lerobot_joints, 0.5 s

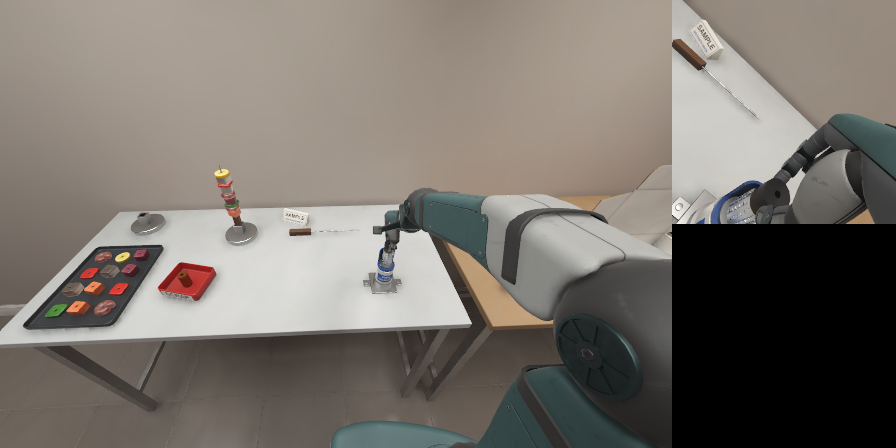R joints -9 1 119 23 0, 535 93 981, 0 0 -100, 99 16 0, 13, tips 15 27 124, 16 65 125, 7 45 62. Torso joints 513. Base. Camera 24 183 1474, 76 9 -65, 12 -99 0
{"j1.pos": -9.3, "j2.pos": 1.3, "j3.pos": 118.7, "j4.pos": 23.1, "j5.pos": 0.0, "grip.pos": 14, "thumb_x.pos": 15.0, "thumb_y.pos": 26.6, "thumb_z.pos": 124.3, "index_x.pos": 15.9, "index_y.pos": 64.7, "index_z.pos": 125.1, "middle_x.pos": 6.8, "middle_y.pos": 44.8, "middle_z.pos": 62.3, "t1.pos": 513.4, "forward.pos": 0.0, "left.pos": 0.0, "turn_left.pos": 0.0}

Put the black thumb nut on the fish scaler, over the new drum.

{"j1.pos": -9.3, "j2.pos": 1.9, "j3.pos": 119.4, "j4.pos": 21.9, "j5.pos": 0.0, "grip.pos": 0, "thumb_x.pos": 18.0, "thumb_y.pos": 36.6, "thumb_z.pos": 122.3, "index_x.pos": 16.9, "index_y.pos": 55.4, "index_z.pos": 122.4, "middle_x.pos": 6.8, "middle_y.pos": 44.8, "middle_z.pos": 62.3, "t1.pos": 513.4, "forward.pos": 0.0, "left.pos": 0.0, "turn_left.pos": 0.0}
